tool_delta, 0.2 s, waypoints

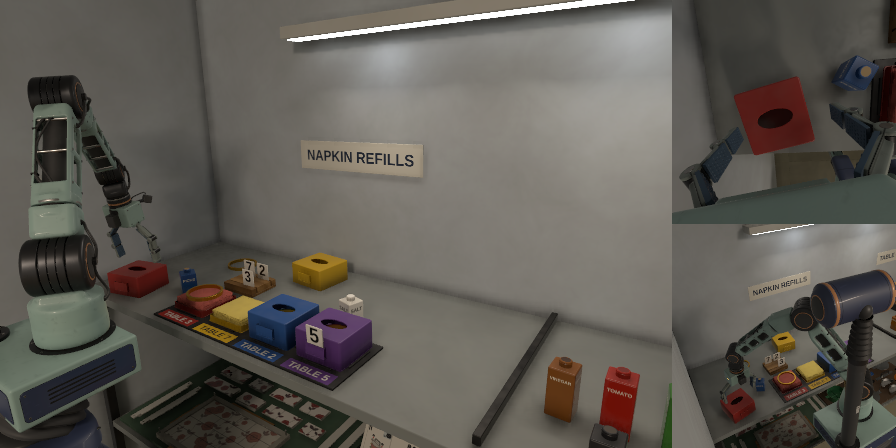R -615 462 1356, 9 98 17, 90 0 -43, 138. Base. Camera 562, -1 27 96, 100 3 0

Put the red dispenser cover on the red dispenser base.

R500481511501502499500 B500500500
